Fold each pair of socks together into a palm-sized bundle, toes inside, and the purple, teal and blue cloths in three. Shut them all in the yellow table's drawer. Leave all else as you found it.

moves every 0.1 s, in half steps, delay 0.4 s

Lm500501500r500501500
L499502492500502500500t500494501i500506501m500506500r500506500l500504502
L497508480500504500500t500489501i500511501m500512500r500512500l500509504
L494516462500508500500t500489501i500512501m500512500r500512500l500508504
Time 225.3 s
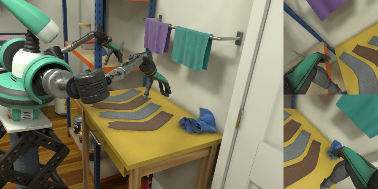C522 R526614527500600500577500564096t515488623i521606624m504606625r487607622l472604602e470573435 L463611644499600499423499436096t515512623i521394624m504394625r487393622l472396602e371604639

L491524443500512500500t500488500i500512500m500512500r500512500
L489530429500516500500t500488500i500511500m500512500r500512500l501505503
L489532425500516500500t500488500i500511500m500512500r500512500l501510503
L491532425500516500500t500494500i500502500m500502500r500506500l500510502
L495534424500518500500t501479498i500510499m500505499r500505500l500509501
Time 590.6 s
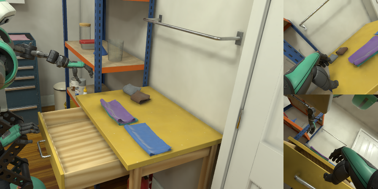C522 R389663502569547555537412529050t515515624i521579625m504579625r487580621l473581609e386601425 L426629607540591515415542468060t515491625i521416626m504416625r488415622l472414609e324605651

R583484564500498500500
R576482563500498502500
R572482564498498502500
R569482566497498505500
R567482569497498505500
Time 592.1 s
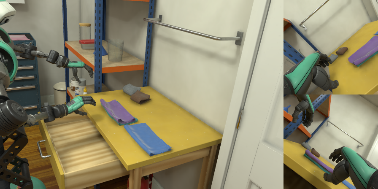C522 R444646551560560553545420539050t515515624i521579625m504579625r487580621l473581609e400607436 L426629607540591515415542468060t515491625i521416626m504416625r488415622l472414609e324605651

R568486573490498512500e550508575
R568488573490500512500
R570492572492500511500
R568498573493500509500
R567504571493500507500
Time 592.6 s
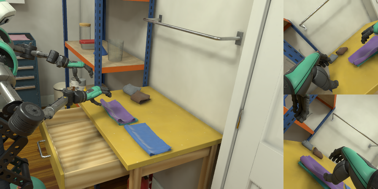C522 R461641569552571547552429548050t515515624i521579625m504579625r487580621l473581609e410614450 L426629607539591515415542468060t515491625i521416626m504416625r488415622l472414609e324605651

R567512569493500505500
R569520566495500505500e526488589
R566528565497500505500
R562530559496500503500
R546528548
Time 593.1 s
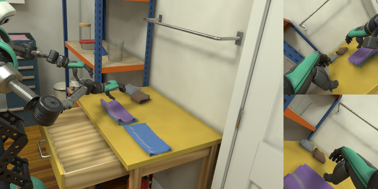C522 R479639587545579542558438553050t515515624i521579625m504579625r487580621l473581609e420615471 L426629607540591515415542468060t515491625i521416626m504416625r488415622l472414609e324605651

R531520532498502500500
R516512514
hold
R500502498500500500500
hold
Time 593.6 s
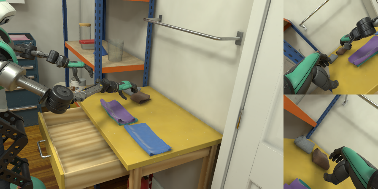C522 R494645602542582539560442556050t515515624i521579625m504579625r487580621l473581609e424612493 L426629607539591515415542468060t515491625i521416626m504416625r488415622l472414609e324605651

R500500500
R500500502
R503500508
R504500516
R508502525500498500500
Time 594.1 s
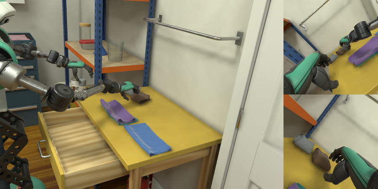C522 R496647604542582539560442556050t515515624i521579625m504579625r487580621l473581609e424612496 L426629607540591515415542468060t515491625i521416626m504416625r488415622l472414609e324605651

R509506533
R511508535
R511512533500498500500
R512514526
R511516521
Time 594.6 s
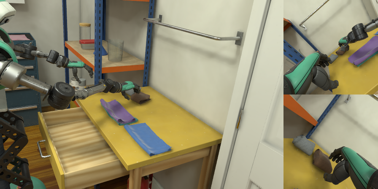C522 R498647608542582539560443556050t515515624i521579625m504579625r487580621l473581609e423612500 L426629607540591515415542468060t515491625i521416626m504416625r488415622l472414609e324605651

R508520515
R508522511
R505522505
R502516502
R502508500
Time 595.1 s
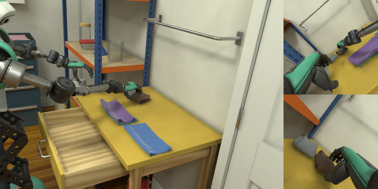C522 R501651616541582540559443557050t515515624i521579625m504579625r487580621l473581609e421610512 L426629607540591515415542468060t515491625i521416626m504416625r488415622l472414609e324605651

hold
R500502500t500499500
hold
hold
Rt500498501
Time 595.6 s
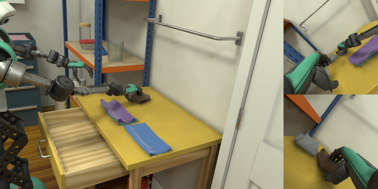C522 R502655617541582540559443557049t515515624i521579625m504579625r487580621l473581609e418611518 L426629607540591515415542468060t515491625i521416626m504416625r488415622l472414609e324605651

hold
Rt500497501
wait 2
Rt500502500i500499500m500499500r500495500l500496500
R502504500t500507499i500496500m500498500r500494500l500494500
R502506500t501513498i500493499m500496499
R500504500t501513498i500493499m500496499r500496500l500496500
Rt501516497i499491499m500494499r500496500l500496500
R500500500t501515496i499491498m500493499r500496500l500496500
Rt501512497i500491499m500493500r500495500l500495500
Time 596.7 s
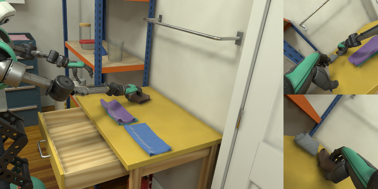C522 R502656617541582540559443557043t515520624i521577625m504578625r487575621l473577609e418611518 L426629607540591515415542468060t515491625i521416626m504416625r488415622l472414609e324605651

R502502502i500493499m500494500r500495500l500495500
R505502503t500503500r500495500l500496500
R503502504i500495499m500496499r500495500l500496500
R503502504t499501500l500496500
R504504501t500503500m500497500r500497500
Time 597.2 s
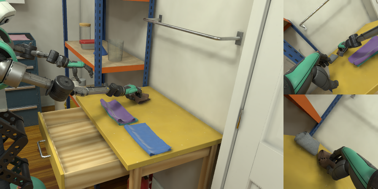C522 R502656617542582540559443557014t517539621i521566624m504569624r487569621l473571609e417611519 L426629607540591515415542468060t515491625i521416626m504416625r488415622l472414609e324605651

R505502503t500504499i500495499m500497500l500497500
R503502504t500506498i500494499m500497500r500498500
R503502504t500509497i500493499m500496499r500498500
R503502504t500509497i500492498m500496499r500498500l500499500
R505502503t500510497m500496499r500498500
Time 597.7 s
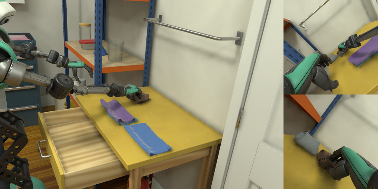C522 R503657618542582540559442557012t517538622i521564624m504566624r487564622l473565609e416610523 L426629607540591515415542468060t515491625i521416626m504416625r488415622l472414609e324605651

R505504503i499491498m500496499r500498500l500498500
Rm500496499r500498500
Rt500510497m500495499r500498500
Rt500511496i500490497r500498500l499499500
Rr501498500l499498500
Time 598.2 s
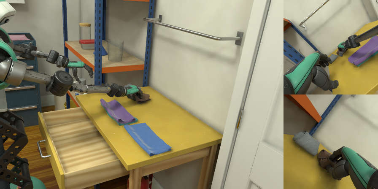C522 R504657619542582540559442557008t517540622i521563625m504564625r487561622l473563609e415608527 L426629607540591515415542468060t515491625i521416626m504416625r488415622l472414609e324605651

Rt500512496i500489497m501495499r501497500
Rm501495498
hold
Rm500494498l500499500
Rt500513495r500498499
Ri500488496
hold
Rl500499500
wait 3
Rt500512495i499489497
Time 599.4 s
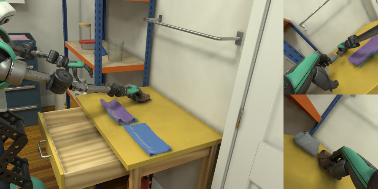C522 R504657619542582540559442557007t517540622i521562625m504562625r488558622l472558609e413607530 L426629607540591515415542468060t515491625i521416626m504416625r488415622l472414609e324605651

Rt499506498i499493498m500497499r500501500l500503500
Rt498495501i500499500m500501500r500505500l500507500
Rt498490502i500502500m500502500r500506500l500508500
Rt498489502m500502500r500506499l500506500
Rt498491501
Rt499494501i500501500m500501500r500501500
hold
Rt499495501
R499502496
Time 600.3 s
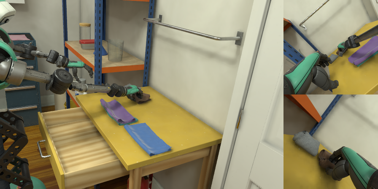C522 R504657619542582540559442557018t515531624i521564626m504564625r488564621l472566609e413607530 L426629607540591515415542468060t515491625i521416626m504416625r488415622l472414609e324605651

Rt499493500i500501499m500501500r500501500l500502500
R499500496m501502500
R497500496t499492501i500503500m501503500r500503500l500503500
R497500496t499493501m500503500
R497500496t500491501i500503501m500505500r500504500l500503500
R497500494i500502500
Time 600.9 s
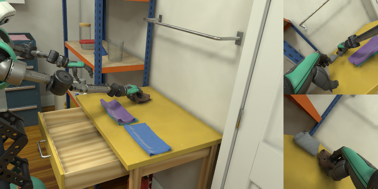C522 R504657619542582540559442557021t515529624i521565625m504565625r488565622l472567609e414607528 L426629607540591515415542468060t515491625i521416626m504416625r488415622l472414609e324605651

R495500495t500490500i500503500m500503500r500504500l500504500
R495500495t500491500
R497500494t500489500i500504500m500502500r500504500l500504500
R497500496
R497500496t500489500i500504500m500503500r500504500l500504500
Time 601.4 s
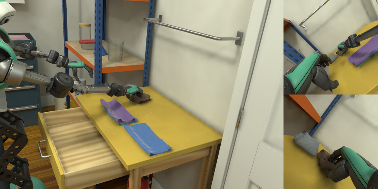C522 R503656618542582540559442557032t515524624i521569625m504571625r488570622l473571609e416609524 L426629607540591515415542468060t515491625i521416626m504416625r488415622l472414609e324605651

R497500496r500502500
R497500496t500489500i500504500m500504500r500503500l500504500
R497500496
R498498498t500490501i500504500m500504500r500504500l500504500
hold
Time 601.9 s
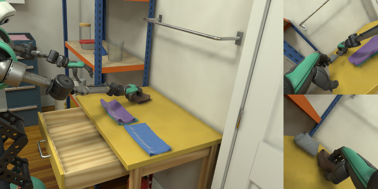C522 R503655618542582540559442557042t515517624i521574625m504574625r487575622l473577609e417610520 L426629607540591515415542468060t515491625i521416626m504416625r488415622l472414609e324605651

R497496496
R495488495
R493476493t500496500
R488464490t500502500e522490458
R486462486t500507500
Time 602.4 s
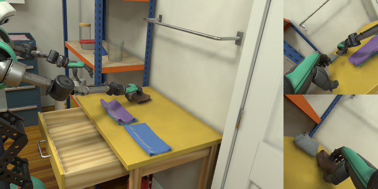C522 R502654617542582540559442557053t515511624i521579625m504579625r487579622l473582609e418610519 L426629607540591515415542468060t515491625i521416626m504416625r488415622l472414609e324605651

R490476489t500507500
Rt500505500
hold
hold
R492492489
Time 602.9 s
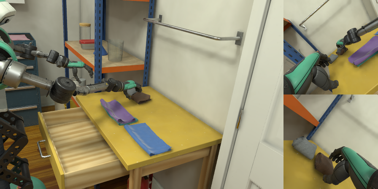C522 R500648615542582540559442556054t515510625i521579625m504579625r487580622l473582609e422609510 L426629607540591515415542468060t515491625i521416626m504416625r488415622l472414609e324605651

R484484476
R474474459500502500500
R464468447
R456466436
R455468432
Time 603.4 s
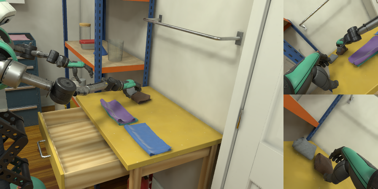C522 R499646613542582540559443557051t515514625i521579625m504579625r487580622l473582609e423609508 L426629607540591515415542468060t515491625i521416626m504416625r488415622l472414609e324605651

R457474432500502502500e499492415
R459482429e496490418
R461488429e490490419
R461494427e486490419
R462492425500500500500e482486420
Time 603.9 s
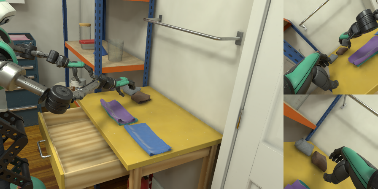C522 R488638598542582539560442556051t515514625i521579625m504579625r487580622l473582609e425610487 L426629607540591515415542468060t515491625i521416626m504416625r488415622l472414609e324605651

R462496423e478482422
R464496421500502500500
R466496420
R468498420
R471498426
